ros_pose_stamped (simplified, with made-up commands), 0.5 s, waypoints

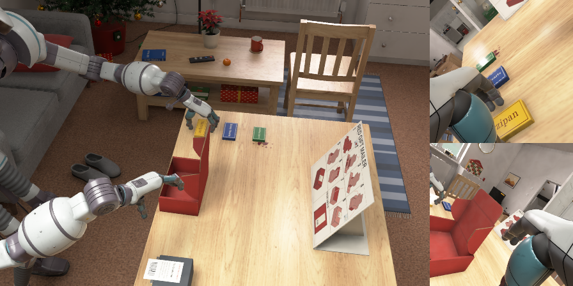R 727 -248 992, 30 30 -91, 64 64 42, 119, tips 21 -14 152, 30 128 154, 6 130 154. L 760 390 793, 2 13 -99, -100 -1 -2, 72, tips 21 -11 153, 30 -104 154, 6 -104 155. Base. Camera 1028 -1320 2161, -9 76 -64, 99 13 2
right_pose: {position: {x: 0.7270, y: -0.2476, z: 0.9920}, orientation: {x: 0.372, y: 0.902, z: 0.200, w: 0.085}}
right_gripper: {position: 0.1190}
right_thumb: {thumb_x: 0.0211, thumb_y: -0.0135, thumb_z: 0.1519}
right_index: {index_x: 0.0295, index_y: 0.1282, index_z: 0.1540}
right_middle: {middle_x: 0.0059, middle_y: 0.1300, middle_z: 0.1544}
left_pose: {position: {x: 0.7597, y: 0.3902, z: 0.7929}, orientation: {x: -0.711, y: 0.700, z: 0.040, w: 0.054}}
left_gripper: {position: 0.0723}
left_thumb: {thumb_x: 0.0213, thumb_y: -0.0114, thumb_z: 0.1533}
left_index: {index_x: 0.0297, index_y: -0.1044, index_z: 0.1544}
left_middle: {middle_x: 0.0058, middle_y: -0.1040, middle_z: 0.1547}
base: {forward: 0.0000, left: 0.0000, turn_left: 0.000}

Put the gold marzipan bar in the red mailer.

right_pose: {position: {x: 0.7266, y: -0.2477, z: 0.9922}, orientation: {x: 0.372, y: 0.902, z: 0.200, w: 0.085}}
right_thumb: {thumb_x: 0.0213, thumb_y: -0.0130, thumb_z: 0.1518}
right_index: {index_x: 0.0302, index_y: 0.1291, index_z: 0.1541}
right_middle: {middle_x: 0.0058, middle_y: 0.1302, middle_z: 0.1543}
left_pose: {position: {x: 0.7598, y: 0.3902, z: 0.7859}, orientation: {x: -0.711, y: 0.700, z: 0.039, w: 0.056}}
left_thumb: {thumb_x: 0.0211, thumb_y: -0.0112, thumb_z: 0.1533}
left_index: {index_x: 0.0296, index_y: -0.1048, index_z: 0.1547}
left_middle: {middle_x: 0.0058, middle_y: -0.1032, middle_z: 0.1547}
base: {forward: 0.0000, left: 0.0001, turn_left: 0.000}
